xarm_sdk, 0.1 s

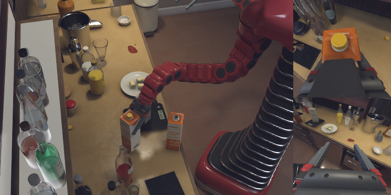R 648 -193 277, 30 84 -46, 94 -33 1, 80. L 441 689 197, 14 71 -70, 98 -20 -1, 65. Camera -144 1464 1522, 35 -56 -75, -85 -53 0
right.set_servo_cartesian([647.6, -193.4, 276.9, 178.6, -62.8, 71.7])
right.set_gripper_position(850)
left.set_servo_cartesian([441.0, 688.9, 196.5, -179.6, -45.9, 78.4])
left.set_gripper_position(694)

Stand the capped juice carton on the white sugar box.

right.set_servo_cartesian([647.1, -194.1, 277.0, 178.5, -62.9, 71.9])
left.set_servo_cartesian([440.0, 687.7, 200.3, -179.6, -46.1, 78.3])
left.set_gripper_position(612)
